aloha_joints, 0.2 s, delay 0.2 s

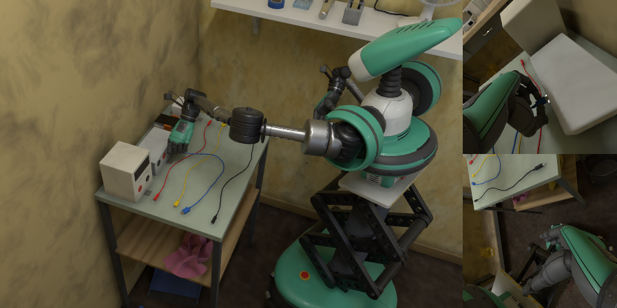R joints 12 20 -7 137 -99 112 -103, 259 -43 923, -72 64 -24, 55 32 -77, 96, tips 15 -12 123, 21 106 124, 4 106 125, -13 107 122, -28 104 102. L joints 106 42 -117 64 -105 95 -45, 591 429 838, 7 3 -100, 37 -93 0, 2, tips 18 -34 106, 18 -58 108, 7 -45 64, -10 -41 58, -22 -41 52. Torso joints 201. Base. Camera -314 1150 1901, 48 -55 -68, -71 -70 6
[1.859, 0.729, -2.044, 1.120, -1.832, 1.649, -0.777, 0.02, 0.018, -0.034, 0.106, 0.018, -0.058, 0.108, 0.007, -0.045, 0.064, -0.010, -0.041, 0.058, -0.022, -0.041, 0.052, 0.211, 0.347, -0.131, 2.390, -1.725, 1.957, -1.799, 1.00, 0.015, -0.012, 0.123, 0.021, 0.106, 0.124, 0.004, 0.106, 0.125, -0.013, 0.107, 0.122, -0.028, 0.104, 0.102, 0.201, 0.000, 0.000, 0.000]

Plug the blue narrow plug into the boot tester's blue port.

[1.849, 0.705, -2.046, 1.077, -1.833, 1.649, -0.798, 0.00, 0.018, -0.037, 0.105, 0.019, -0.055, 0.106, 0.007, -0.045, 0.064, -0.010, -0.042, 0.057, -0.021, -0.040, 0.053, 0.211, 0.347, -0.131, 2.390, -1.725, 1.957, -1.798, 1.00, 0.015, -0.012, 0.123, 0.021, 0.106, 0.124, 0.004, 0.106, 0.125, -0.013, 0.107, 0.122, -0.028, 0.104, 0.102, 0.201, 0.000, 0.000, 0.000]
